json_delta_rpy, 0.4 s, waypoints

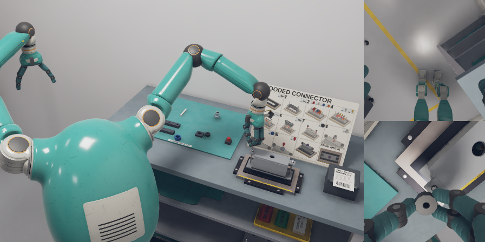R -61 -635 145, 1 1 -100, -100 3 -1, 16, tips 0 -17 144, 12 17 146, -12 15 146. L 552 98 273, 0 0 -100, 0 -100 0, 126, tips 0 75 145, 12 -74 147, -12 -74 147. Base. Camera -999 208 1031, 73 -40 -55, -46 -89 4

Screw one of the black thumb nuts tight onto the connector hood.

{"right": {"position": {"x": -13.4, "y": -4.6, "z": 0.0}, "rotation": {"roll": -0.2, "pitch": 0.1, "yaw": 0.0}, "grip": 0.01, "thumb": {"thumb_x": 0.0, "thumb_y": 21.1, "thumb_z": -9.8}, "index": {"index_x": 0.0, "index_y": -16.9, "index_z": -6.9}, "middle": {"middle_x": 0.0, "middle_y": -16.4, "middle_z": -6.7}}, "left": {"position": {"x": 0.2, "y": 0.0, "z": 0.2}}}
